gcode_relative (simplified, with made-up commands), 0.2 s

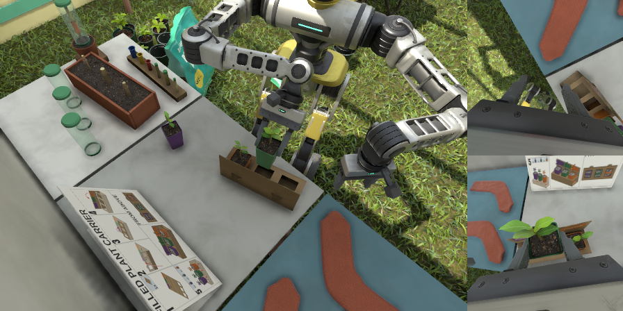R 480 37 206, 65 -4 -75, -6 -100 0, 54. L 468 273 171, 0 0 -100, 51 -86 0, 70. Base. Camera 913 144 882, -46 -23 -86, -45 90 0

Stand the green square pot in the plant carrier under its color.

T1 G91 G1 X0.2 Y-0.1 Z-33.9 A0.0 B0.0 C0.4 S49.5
